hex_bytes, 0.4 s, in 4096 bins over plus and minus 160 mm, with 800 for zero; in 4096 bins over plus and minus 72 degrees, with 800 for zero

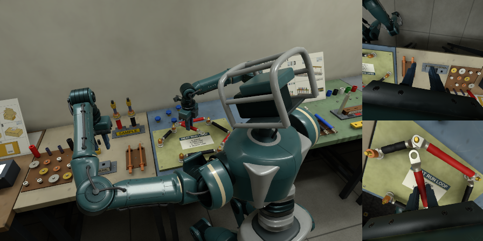R 2 714 856, 1 100 0, 54 0 84, 18. L -325 555 573, 1 100 0, -99 1 -11, 33. Base. Camera 822, -3 62 79, 100 6 0

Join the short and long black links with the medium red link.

9283157EF7FC80890CEB3800800800800800800B35800800800
